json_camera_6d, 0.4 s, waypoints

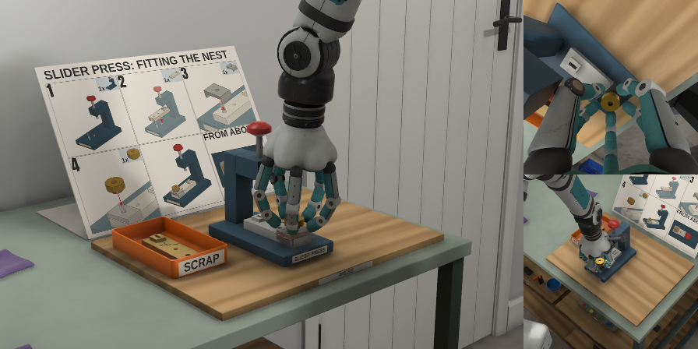R 49 64 1234, -6 93 36, 47 35 -81, 39, tips 0 -28 146, 26 -8 146, 17 22 147, -16 22 146, -26 -9 147. Base. Camera 475, -1 -96 -28
{"arm": {"position": [0.049, 0.064, 1.234], "rotation": [0.881, -0.116, 0.458, 0.468, 0.345, -0.813], "gripper": 0.039, "thumb": [0.000, -0.028, 0.146], "index": [0.026, -0.008, 0.146], "middle": [0.017, 0.022, 0.147], "ring": [-0.016, 0.022, 0.146], "little": [-0.026, -0.009, 0.147]}, "base": [0.000, 0.000, 0.000]}

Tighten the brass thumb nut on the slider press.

{"arm": {"position": [0.049, 0.064, 1.234], "rotation": [0.882, -0.121, 0.456, 0.470, 0.309, -0.827], "gripper": 0.030, "thumb": [0.000, -0.023, 0.146], "index": [0.022, -0.007, 0.146], "middle": [0.014, 0.018, 0.147], "ring": [-0.014, 0.019, 0.146], "little": [-0.021, -0.008, 0.147]}, "base": [0.000, 0.000, 0.000]}
